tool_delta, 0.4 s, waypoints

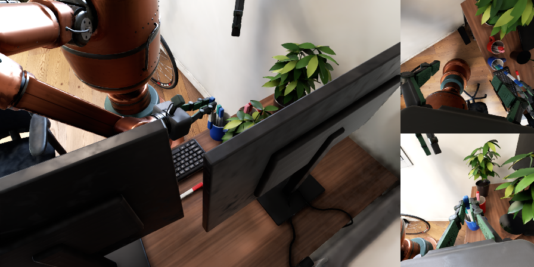R 21 576 501, 66 36 66, 72 -3 -69, 14. L 122 470 766, 0 100 -1, -17 -1 -98, 138. Camera 822, 0 82 57, 100 0 0

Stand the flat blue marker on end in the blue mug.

R511496521503506503486 L500500500
